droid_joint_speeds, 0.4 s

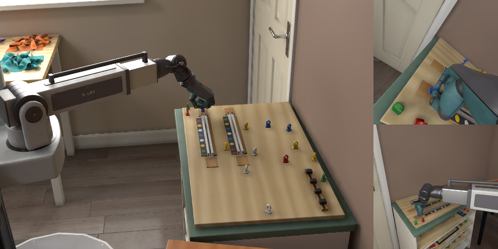R joints -18 88 98 -21 -62 42, 699 162 817, -6 3 -100, 95 -31 -6, 0, tips 18 41 104, 20 54 103, 7 32 70, -8 28 64, -17 31 55. Torso joints 543. Base. Camera 150 -1560 1793, 23 84 -50, 96 -29 -3

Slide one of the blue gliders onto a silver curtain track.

[0.00, -0.01, -0.001, 0.00, 0.01, 0.00, 1.00, -0.005, -0.025, 0.025, -0.005, 0.020, 0.025, 0.000, 0.003, 0.002, 0.001, 0.002, 0.002, 0.000, 0.000, 0.003, 0.000, 0.000, 0.000, 0.000]
